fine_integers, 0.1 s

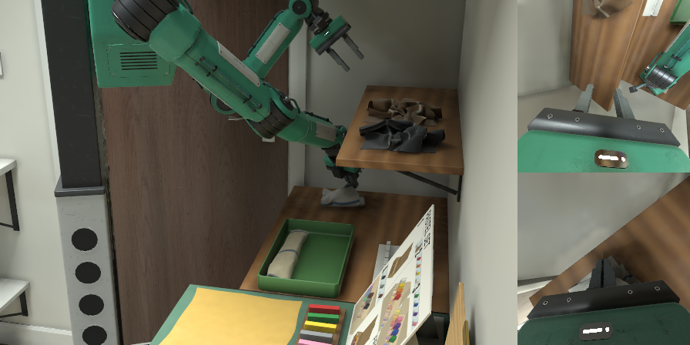R 658 184 842, 41 35 -84, 65 -76 0, 3. L 626 122 1234, 63 -24 -74, -70 23 -68, 40. Base. Camera 113 -1744 1629, 12 93 -35, 99 -13 -1
65832,18411,84220,-26636,-9767,-7808,265,62561,12157,123391,-15126,21214,-8485,4031,0,0,0

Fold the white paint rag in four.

65925,18440,83956,-26631,-9774,-7807,329,62556,12142,123392,-15123,21216,-8478,4031,-1,11,3
